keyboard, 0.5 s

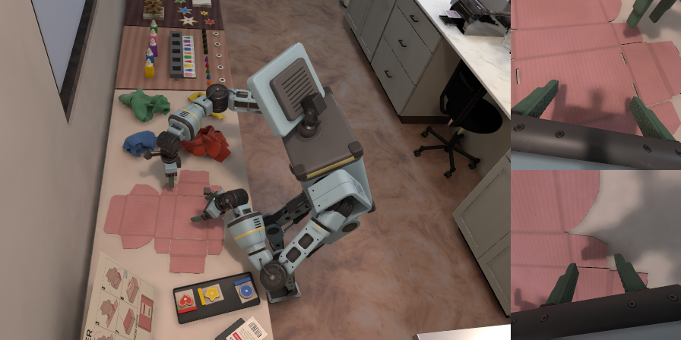R -182 1337 1068, 2 100 -9, -26 9 96, 56. L -40 1337 932, -62 75 25, 38 1 92, 110. Base. Camera 1382, 10 75 65, 99 -13 0

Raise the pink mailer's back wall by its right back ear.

R> f21 s3 L> a1 f16 w4
